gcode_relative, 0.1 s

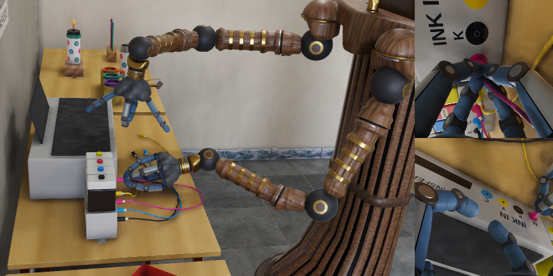R 844 -176 185, 12 -5 -99, 42 91 1, 25, tips 0 -22 162, 144 0 160, 0 22 163, -146 0 157. L 867 -10 48, 97 -9 -24, -23 -69 -69, 1, tips 0 9 179, 12 -1 179, -1 -11 179, -9 0 180. Base. Camera 1213 1594 959, -33 -85 -41, -94 32 9

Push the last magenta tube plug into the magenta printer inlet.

T1 G91 G1 X19.6 Y10.5 Z-0.8 A-0.5 B-0.7 C2.0 S25.1
T2 G91 G1 X0.0 Y0.0 Z0.0 A0.0 B0.0 C0.0 S0.0
